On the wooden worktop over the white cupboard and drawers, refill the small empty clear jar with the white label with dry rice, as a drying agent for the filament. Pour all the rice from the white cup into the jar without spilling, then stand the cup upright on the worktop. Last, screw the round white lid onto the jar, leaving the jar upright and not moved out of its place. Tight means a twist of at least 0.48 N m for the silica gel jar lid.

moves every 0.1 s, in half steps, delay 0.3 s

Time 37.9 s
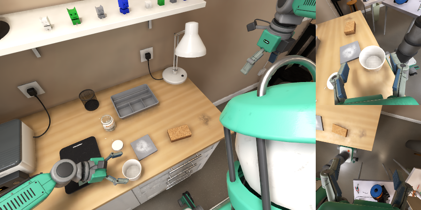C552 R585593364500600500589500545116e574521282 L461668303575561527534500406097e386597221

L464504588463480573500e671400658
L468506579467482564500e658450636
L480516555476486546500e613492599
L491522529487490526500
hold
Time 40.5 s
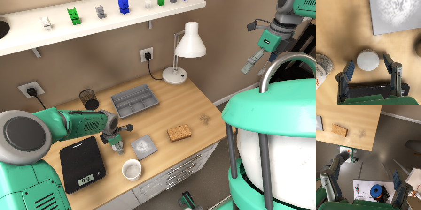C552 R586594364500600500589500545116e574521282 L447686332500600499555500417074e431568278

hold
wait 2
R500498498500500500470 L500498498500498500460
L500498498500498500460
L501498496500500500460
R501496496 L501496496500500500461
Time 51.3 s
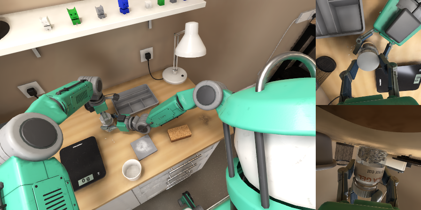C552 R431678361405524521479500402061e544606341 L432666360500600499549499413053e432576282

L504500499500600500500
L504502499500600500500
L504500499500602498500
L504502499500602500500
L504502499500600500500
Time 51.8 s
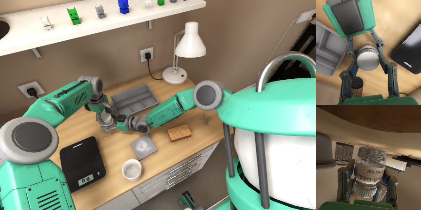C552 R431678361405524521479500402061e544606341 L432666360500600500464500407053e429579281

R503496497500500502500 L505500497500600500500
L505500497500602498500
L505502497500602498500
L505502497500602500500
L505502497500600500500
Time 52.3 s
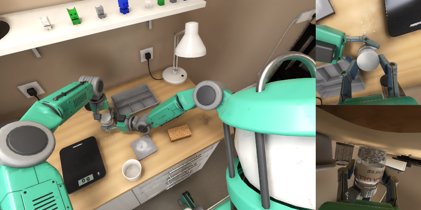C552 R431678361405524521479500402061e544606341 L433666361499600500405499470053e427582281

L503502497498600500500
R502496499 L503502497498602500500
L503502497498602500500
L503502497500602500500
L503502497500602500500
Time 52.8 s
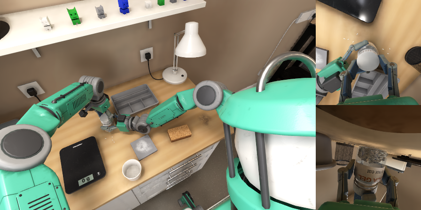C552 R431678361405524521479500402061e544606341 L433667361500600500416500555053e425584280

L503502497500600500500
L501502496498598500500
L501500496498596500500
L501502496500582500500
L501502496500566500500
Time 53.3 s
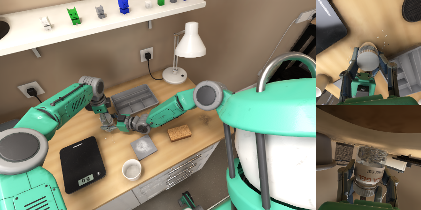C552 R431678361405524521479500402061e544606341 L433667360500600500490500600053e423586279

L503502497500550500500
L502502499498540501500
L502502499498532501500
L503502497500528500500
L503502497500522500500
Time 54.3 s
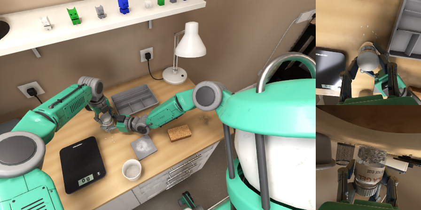C552 R431678361406524523476500403061e543605341 L433667360500600500566500575053e421588279

R502496499500500500500 L502498499500500500500
hold
hold
hold
hold
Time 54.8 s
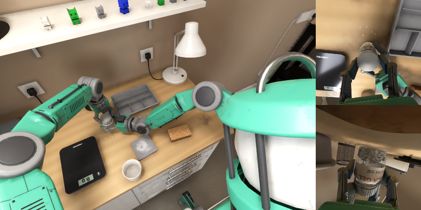C552 R431678361406524524475500403061e543605340 L433667360501600501569499573053e421588279

L502498499500500500517
hold
hold
hold
hold
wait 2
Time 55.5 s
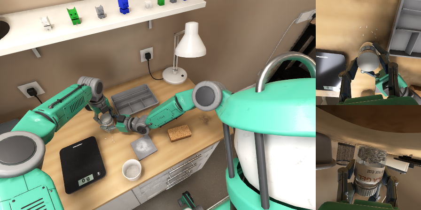C552 R431678361406524524475500403061e543605340 L433667360501600501569499573066e421588279

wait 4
L503494497
hold
hold
L502498499
hold
L502480499
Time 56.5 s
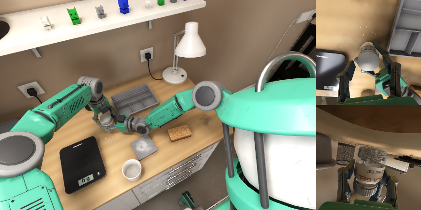C552 R431678361406524524475500403061e543605340 L433667360501600501568499573070e421588278

L504452499500500502500
L506426491
R504496499 L512412476
L515406456e484448467
L519406439e476446457
L520420437e478452457
L517436451e485466467
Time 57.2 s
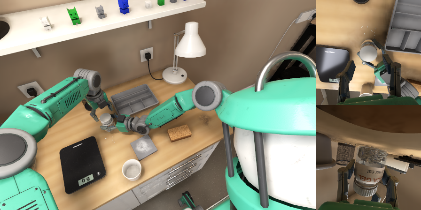C552 R431678361406524524475500403061e543605340 L433655358500600501568500573070e420580276

L512462470
hold
L505496497
hold
hold
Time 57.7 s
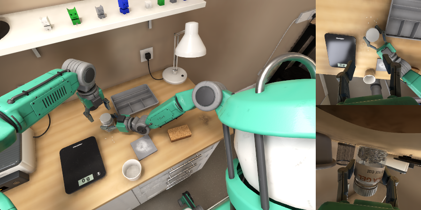C552 R431678361406524524475500403061e543605340 L437637346500600501569500573070e415568264

hold
hold
R502496499500500500525
hold
hold
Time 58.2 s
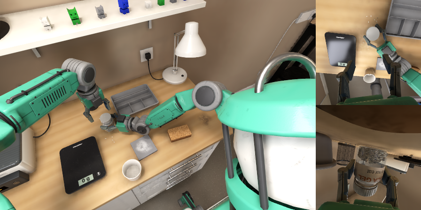C552 R431678361406524524475500403061e543605341 L437637346500600500568500573070e415568264

hold
hold
hold
hold
hold
hold
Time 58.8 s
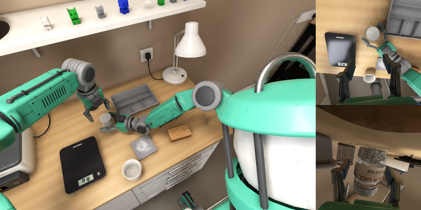C552 R431678361406525524475500403086e543605340 L437637346500600500568500573070e415568264

hold
R503496497
hold
R503496497
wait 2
R527490492
R553482486
R574468484
R579458481
R575438480
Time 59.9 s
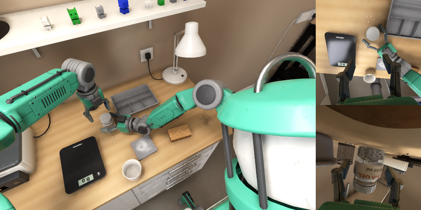C552 R433677360406525524475500403086e544604341 L437637346500600500568500573070e415568264

R566426482
R551428486
R536448488
R518470494
hold
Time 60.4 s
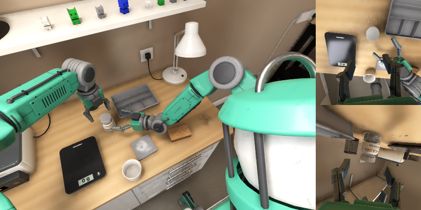C552 R451664356406525524475500403086e554585346 L437637346500600500568500573070e415568264

hold
L502496499
hold
hold
hold
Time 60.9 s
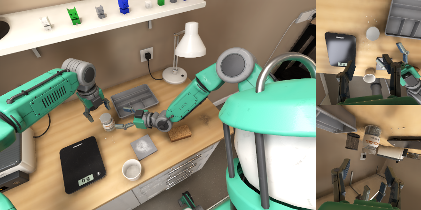C552 R454659355406525524475500403086e558578346 L437637346500600500568500573070e415568264

hold
hold
hold
hold
hold
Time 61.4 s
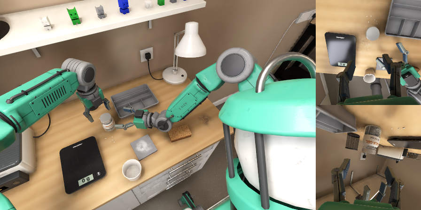C552 R454659355406525524475500403086e558579346 L437637346500600500568500573070e415568264

done
